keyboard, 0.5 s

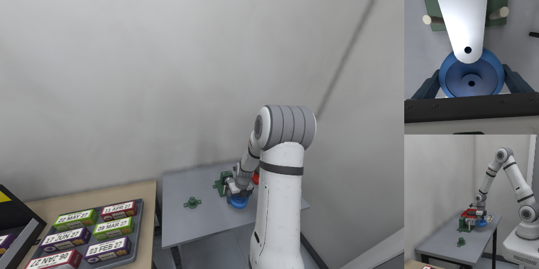R 194 682 446, 0 100 0, 97 0 23, 100. Camera 744, 0 52 86, 100 0 0

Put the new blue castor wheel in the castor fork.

> a3 w12 x10
